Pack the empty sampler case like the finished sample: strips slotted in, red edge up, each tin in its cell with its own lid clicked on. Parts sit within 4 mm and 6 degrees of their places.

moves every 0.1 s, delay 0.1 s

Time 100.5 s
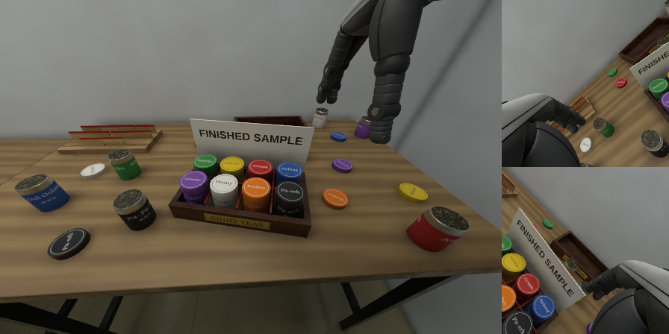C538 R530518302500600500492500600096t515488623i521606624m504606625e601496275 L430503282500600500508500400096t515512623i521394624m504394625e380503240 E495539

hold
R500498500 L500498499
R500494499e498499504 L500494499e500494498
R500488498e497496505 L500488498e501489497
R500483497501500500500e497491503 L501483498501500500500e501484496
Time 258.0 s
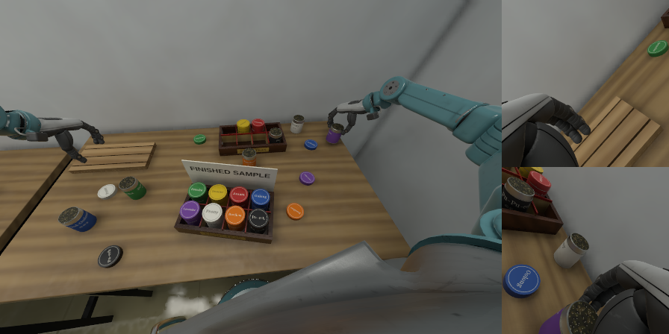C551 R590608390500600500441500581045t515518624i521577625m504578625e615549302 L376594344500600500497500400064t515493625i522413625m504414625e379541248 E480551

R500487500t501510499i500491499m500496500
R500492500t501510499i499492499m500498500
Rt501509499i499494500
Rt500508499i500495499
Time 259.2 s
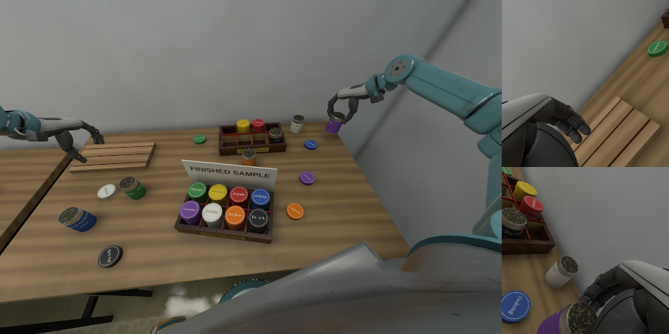C551 R580593389500600500441500581045t515516624i522577625m504577625e615544302 L376594344500600500497500400064t515493625i522413625m504414625e379541248 E480551

R447491496t501509499i499493500
R445495495t501508499i499494499m500498499
R446495495i499494499m500498500
R446496494501500501500t501507499i500495499m500499500
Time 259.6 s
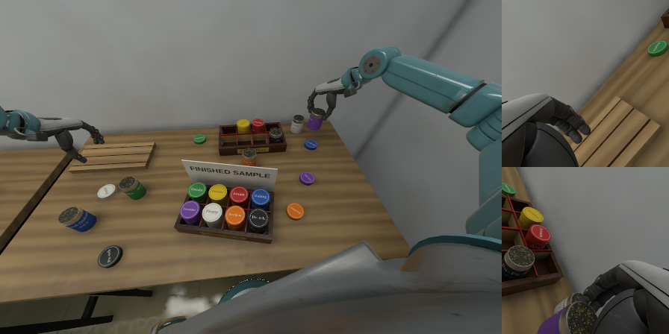C551 R560590387500600500442500581046t515516624i521577625m504577625e612544306 L376594344500600500497500400064t515493625i522413625m504414625e379541248 E480551

R445496495
R445496495e477499519
R445496495t501508499i499494499
R446496495m500498499
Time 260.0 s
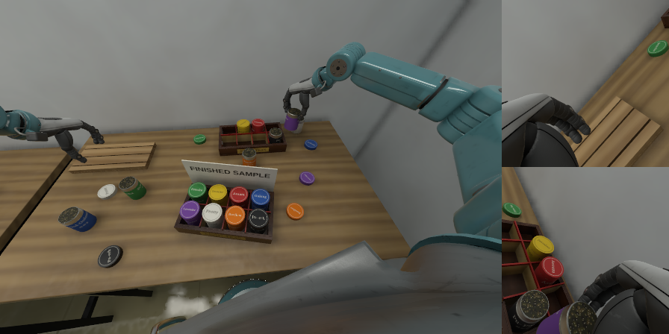C551 R538589385500600501442499581046t515516624i522577625m504578625e604545313 L376594344500600500497500400064t515493625i522413625m504414625e379541248 E480551

R446497495501499500500
R446496495
R446496495t501509499i500493499m500498500
R446496495t500510499e462497516
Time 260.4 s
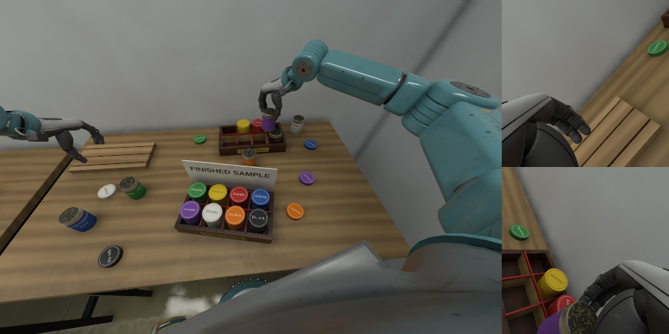C551 R515587383500600502441498581046t515516624i521577625m504577625e591545321 L376594344500600500497500400064t515493625i522413625m504414625e379541248 E480551

R446496495e459495515
R446496495501500500500
R447497495t501509499
R449501495
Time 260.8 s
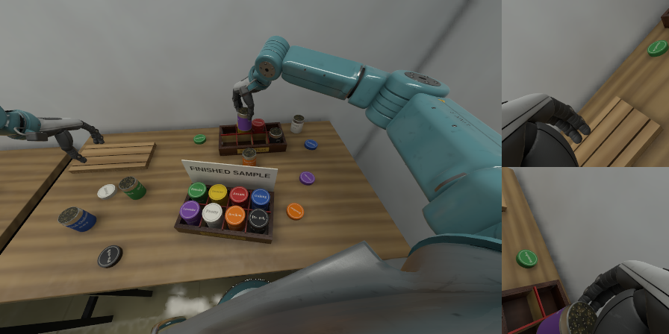C551 R492586381500600502441498581046t515516624i521577625m504577625e574544327 L376593343500600500497500400064t515493625i522413625m504414625e379541248 E480551

R460507496t501508499i500494499
R477515498
R491515499
R498509499
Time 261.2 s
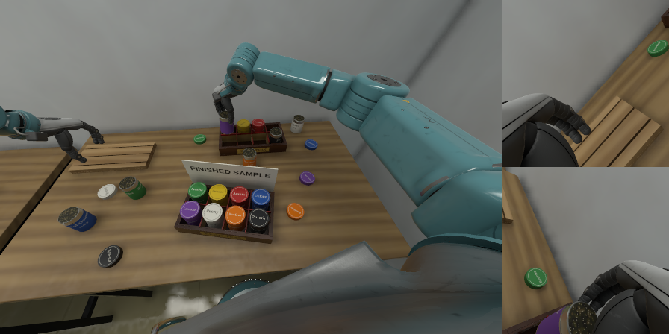C551 R479590380500600502441498581046t515516624i522577625m504577625e560546328 L376593344500600500497500400064t515493625i522413625m504414625e379541248 E480551

hold
hold
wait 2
R500499501
R501499501
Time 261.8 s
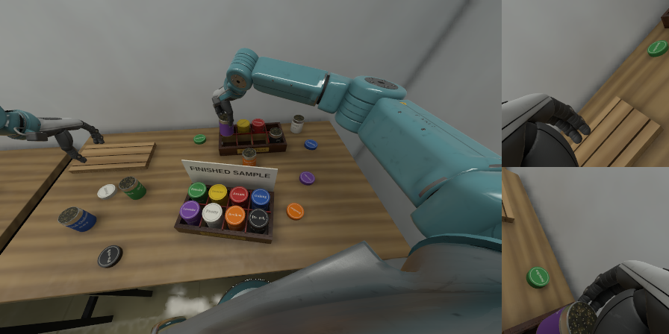C551 R478591380500600503441498581046t515516624i522577625m504577625e559547328 L376593344500600500497500400064t515493625i522413625m504414625e379541248 E480551

hold
hold
hold
R499503500501501499500
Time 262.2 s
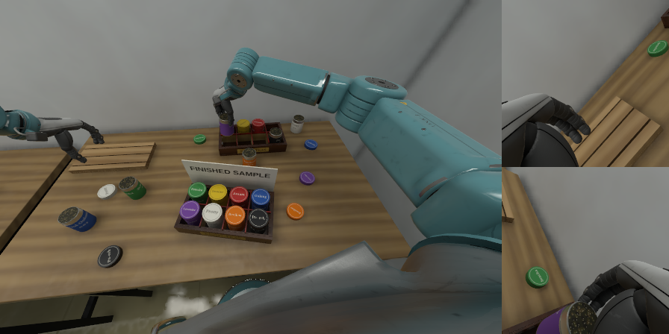C551 R478591380499600503441498581046t515516624i522577625m504577625e559547328 L376593343500600500497500400064t515493625i522413625m504414625e379541248 E480551

R499506500502501498500
R499509499502500497500
R500511500
R500516500500500499500
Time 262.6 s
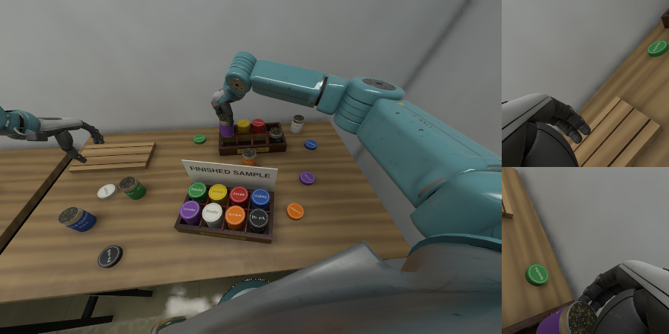C551 R478593380502600505442497581046t515516624i522577625m504577625e558547328 L376593343500600500497500400064t515493625i522413625m504414625e379541248 E480551

R500522500e498506499
R500524500
R500524500
R500523500
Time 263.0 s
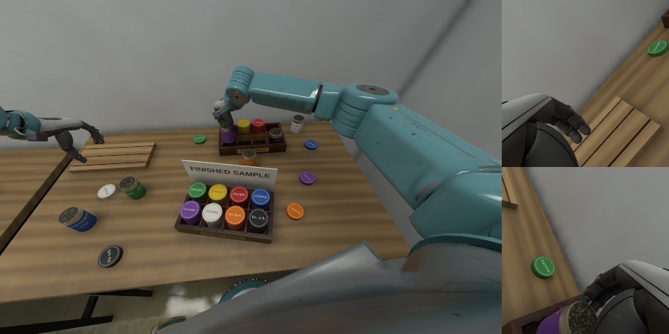C551 R478602380503600505442498581046t515516624i522577625m504577625e558552327 L376594344500600500497500400064t515493625i522413625m504414625e379541248 E480551

R500520500
R500514500
R500509500t501506500i499495500m500499500
R500507500t500502500i500498500
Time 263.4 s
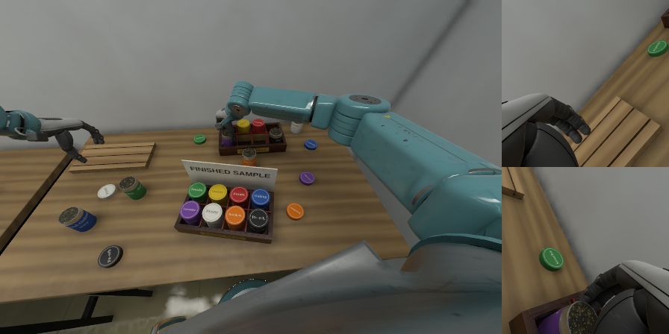C551 R478610380503600505442498581046t515516624i522577625m504577625e557555327 L376594344500600500497500400064t515493625i522413625m504414625e379541248 E480551

R500506500t500499500i500501500m500501500
R500503500t500499500
Rt500498500i500502500m500502500
Rt500498500i500502500m500503500
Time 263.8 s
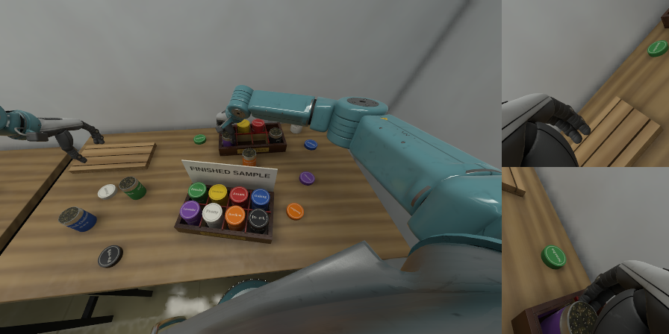C551 R478612380503600505442498581049t515515625i522579625m504579625e557556327 L376594344500600500497500400064t515493625i522413625m504414625e379541248 E480551

Rt500494500i500506500m500506500
R500500500
hold
hold
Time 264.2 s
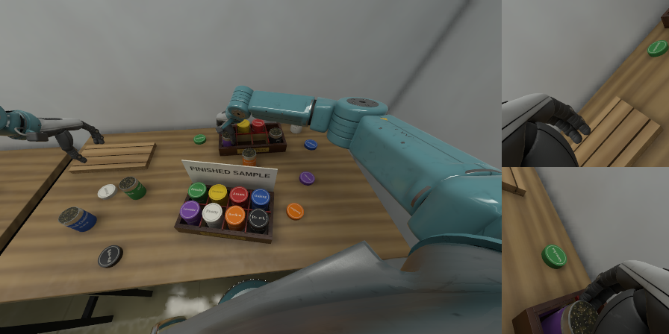C551 R478612380503600505442498581058t515510625i522583625m504584625e557556327 L376594344500600500497500400064t515493625i522413625m504414625e379541248 E480551

R500489500
R501478498t500498500i499502500m500502500
R506472493500496500500t500497500i499504500m500504500
R513475487499492500500t500497500
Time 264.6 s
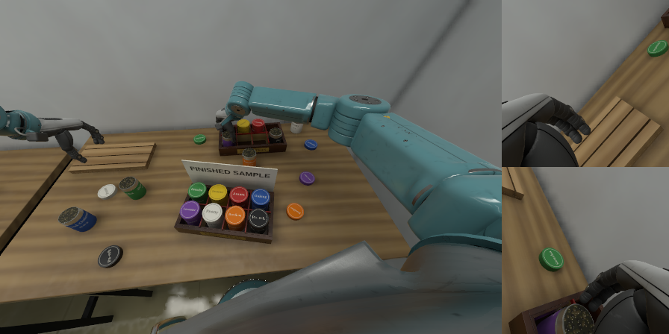C551 R479606379503600505441498581063t515508625i521586625m504586625e559553327 L376594344500600500497500400064t515493625i522413625m504414625e379541248 E480551

R519485480499487500500i500502500
R523496475498483500500e537495497
R525503473497481500500
R526505473497481501500
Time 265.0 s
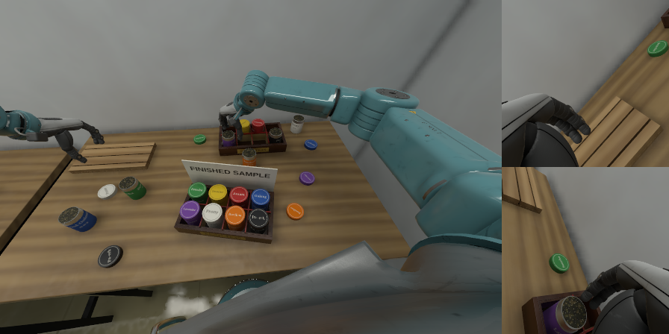C551 R485601372502600504429498570067t515506625i521588625m504588625e570551327 L376594344500600500497500400064t515493625i522413625m504414625e379541248 E480551

R526506472497482501500
R524506474498483501500
R519504479498486500500
R513504485498490500500
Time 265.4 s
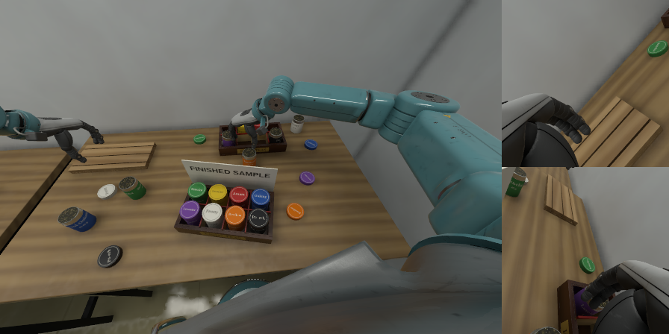C551 R497603360500600502412499547068t515506625i521588625m504588625e587551322 L376593344500600500497500400064t515493625i522413625m504414625e379541248 E480551

R506502492
R502501498
hold
hold
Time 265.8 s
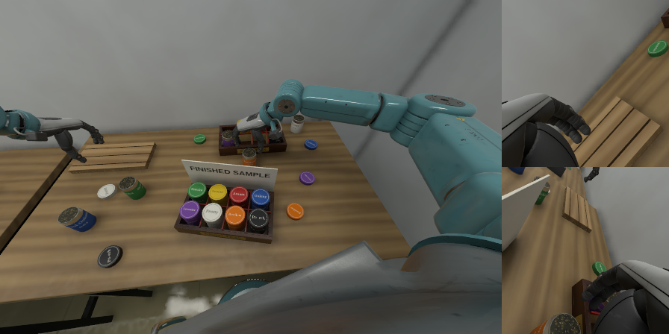C551 R499603357500600500409500542068t515506625i521588625m504588625e589552321 L376593343500600500497500400064t515493625i522413625m504414625e379541248 E480551

hold
R500504500
R500508500
R500510500
R500510500500499500500
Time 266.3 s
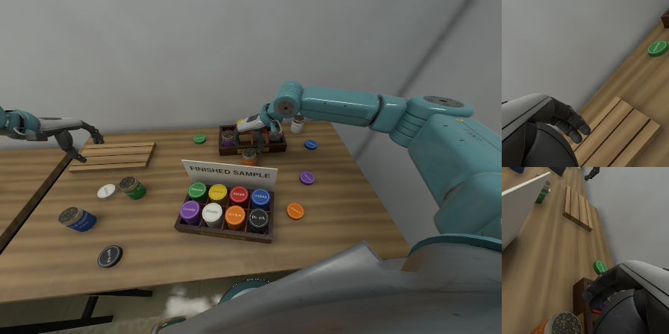C551 R499605357500600500409500542068t515506625i521588625m504588625e588553321 L376593343500600500497500400064t515493625i522413625m504414625e379541248 E480551

R500510500
R500509500
R500509500
R500510500t500502500i500497500m500497500
